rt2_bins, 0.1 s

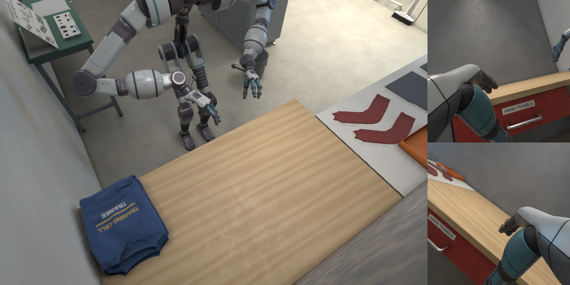R 508 -133 879, 41 12 -91, 87 26 42, 119, tips 22 -14 152, 30 125 155, 6 130 155. L 428 198 802, 63 -46 -63, -71 -1 -70, 119, tips 21 14 152, 30 -130 154, 5 -130 155. Base. Camera 1301 -560 1971, -49 28 -83, 50 87 0

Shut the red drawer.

1 128 128 128 128 128 128 0 128 128 128 128 128 128 128 128 128 128 128 128 128 128 128 0 128 128 128 128 128 128 128 128 128 128 128 128
